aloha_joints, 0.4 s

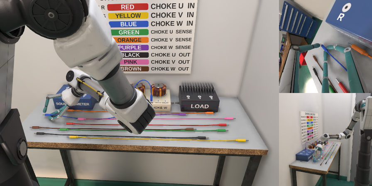R joints 16 24 -38 97 63 -58 132, 522 43 19, 17 75 -64, -14 -63 -77, 21, tips 0 -29 200, 10 5 200, -9 5 199. Torso joints 541. Base. Camera -383 -293 616, 86 -10 -50, -14 -99 -3
[0.280, 0.411, -0.668, 1.697, 1.099, -1.007, 2.300, 0.12, 0.000, -0.029, 0.200, 0.010, 0.005, 0.200, -0.009, 0.005, 0.199, 0.541, 0.000, 0.000, 0.000]

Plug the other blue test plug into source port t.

[0.279, 0.411, -0.668, 1.698, 1.098, -1.007, 2.301, 0.07, 0.000, -0.019, 0.200, 0.009, 0.005, 0.200, -0.008, 0.005, 0.199, 0.541, 0.000, 0.000, 0.000]
